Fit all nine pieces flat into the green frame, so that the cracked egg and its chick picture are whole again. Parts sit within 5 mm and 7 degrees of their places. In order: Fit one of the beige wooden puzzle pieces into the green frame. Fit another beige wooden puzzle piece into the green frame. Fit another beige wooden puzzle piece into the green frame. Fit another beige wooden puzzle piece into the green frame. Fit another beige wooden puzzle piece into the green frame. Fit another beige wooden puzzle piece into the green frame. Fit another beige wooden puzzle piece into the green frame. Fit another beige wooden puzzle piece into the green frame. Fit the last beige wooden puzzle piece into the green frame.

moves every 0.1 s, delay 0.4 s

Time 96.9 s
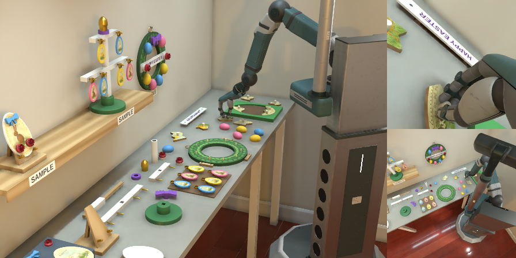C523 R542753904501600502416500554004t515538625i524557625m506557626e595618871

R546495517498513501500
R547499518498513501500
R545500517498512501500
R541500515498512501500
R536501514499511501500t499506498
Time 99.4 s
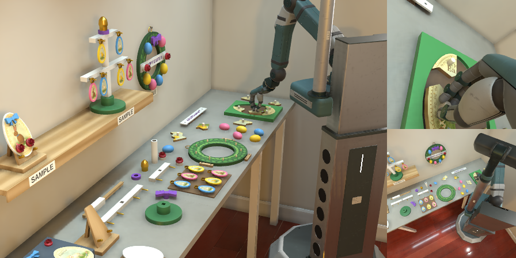C523 R580750917501600501436499576004t515538625i524557625m506557626e612611884

hold
hold
hold
Rt499503499i500499499m500498499
Rt501500500i500499500m500499500
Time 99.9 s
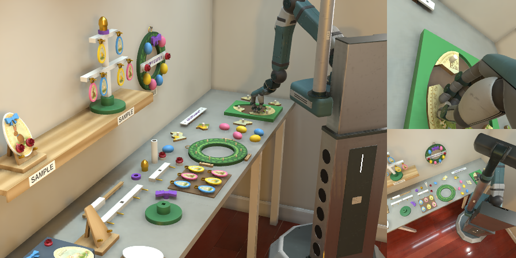C523 R581751916500600501436499576004t515538625i524557625m506557626e612612884

Rt500498500i500502500m500502500
Rt500496500i500505500m500505500
Rt500491500i500509500m500508500
Rt500493499m500507499
Rt500496499i500502500m500502499
hold
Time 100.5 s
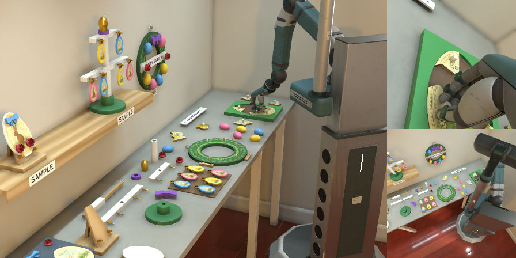C523 R581751916500600501436499576005t515537625i524557625m506557626e612612884

Ri500498500
Rt500501500
R500498500i500499500
R500496500
R501493500
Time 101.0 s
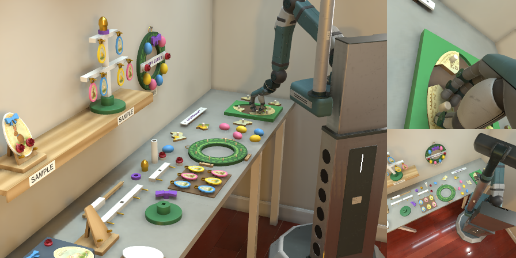C523 R581751916500600501436499576019t515530624i524564625m506564625e612612884

R501490500
R500486500
R500483500
R503482504501501501500
R508483511503503502500
R513487517507505505500
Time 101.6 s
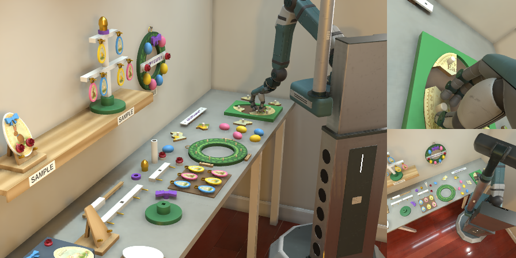C523 R581749916500600502436499577018t515531624i524563625m506564625e613610883

R516494520512506509500
R519500522516507512500
R520502524519508513500
R524502529518509512500
R529502538513511508500
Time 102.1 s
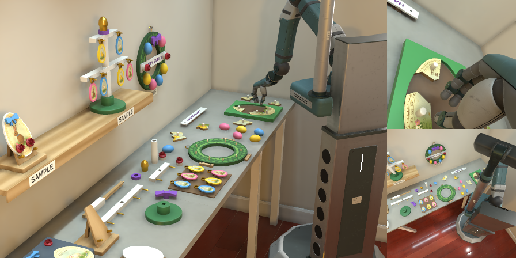C523 R584740921497600507439493579017t515531624i524563625m506564625e618604881

R530501543502511502500
R527499542490510495500
R522498537481508492500
R519497533478507491500
R517499529480506492500
